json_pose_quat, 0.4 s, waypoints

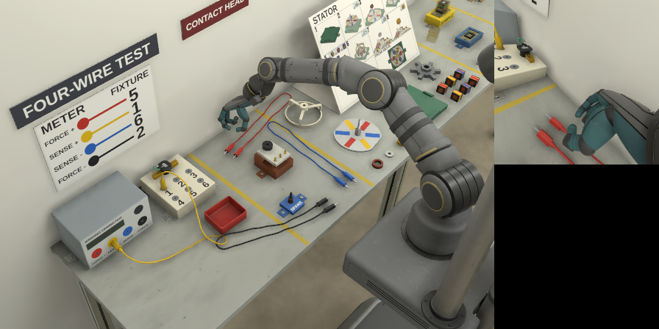R 648 72 50, -24 29 -93, 94 31 -15, 8, tips 15 25 90, 15 54 91, 6 36 62. Base. Camera -195 863 1130, 49 -49 -72, -71 -70 -1
{"arm": {"position": [0.648, 0.072, 0.050], "rotation": [0.185, -0.587, -0.787, -0.045], "gripper": 0.008, "thumb": [0.015, 0.025, 0.090], "index": [0.015, 0.054, 0.091], "middle": [0.006, 0.036, 0.062]}, "base": [0.000, 0.000, 0.000]}

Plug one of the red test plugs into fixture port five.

{"arm": {"position": [0.654, 0.066, 0.028], "rotation": [0.199, -0.590, -0.777, -0.093], "thumb": [0.014, 0.024, 0.091]}}
